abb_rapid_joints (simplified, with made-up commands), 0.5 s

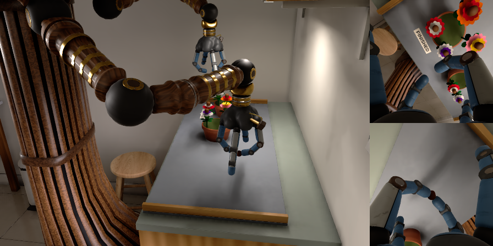R joints 47 69 -95 103 -113 92 69, 657 -202 961, 0 -5 -100, -98 20 -1, 13, tips 0 -16 163, 121 0 175, 0 17 163, -125 0 173. L joints 76 102 -106 128 -90 70 68, 511 388 1084, 0 0 -100, 95 30 0, 25, tips 0 22 162, 144 0 159, 0 -22 163, -142 0 161. Torso joints 446. Base. Camera 631 -1173 1511, -15 90 -41, 99 15 -3
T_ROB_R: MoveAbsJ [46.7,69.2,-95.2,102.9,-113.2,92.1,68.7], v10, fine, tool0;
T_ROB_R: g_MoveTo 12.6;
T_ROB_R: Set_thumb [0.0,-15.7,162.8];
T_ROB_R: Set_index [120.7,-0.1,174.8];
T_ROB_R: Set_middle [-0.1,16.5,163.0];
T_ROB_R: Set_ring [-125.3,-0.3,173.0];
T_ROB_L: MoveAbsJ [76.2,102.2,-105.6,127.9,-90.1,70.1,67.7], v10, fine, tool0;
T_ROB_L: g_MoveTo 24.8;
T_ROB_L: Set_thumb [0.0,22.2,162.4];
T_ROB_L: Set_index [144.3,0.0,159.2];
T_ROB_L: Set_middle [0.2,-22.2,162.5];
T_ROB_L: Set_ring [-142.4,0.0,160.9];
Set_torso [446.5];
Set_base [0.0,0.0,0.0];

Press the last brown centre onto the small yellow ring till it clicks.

T_ROB_R: MoveAbsJ [35.5,69.4,-89.4,104.7,-110.2,97.2,82.9], v300, fine, tool0;
T_ROB_R: g_MoveTo 0.0;
T_ROB_R: Set_thumb [0.0,-12.0,160.2];
T_ROB_R: Set_index [120.6,-0.1,174.9];
T_ROB_R: Set_middle [-0.5,10.6,159.6];
T_ROB_R: Set_ring [-125.1,-0.3,173.2];
T_ROB_L: MoveAbsJ [76.4,102.1,-105.7,127.9,-90.1,70.0,67.5], v10, fine, tool0;
T_ROB_L: g_MoveTo 25.1;
T_ROB_L: Set_thumb [0.0,22.3,162.3];
T_ROB_L: Set_index [147.0,0.0,156.5];
T_ROB_L: Set_middle [0.1,-22.3,162.5];
T_ROB_L: Set_ring [-146.2,0.0,157.9];
Set_base [0.0,-0.1,0.0];
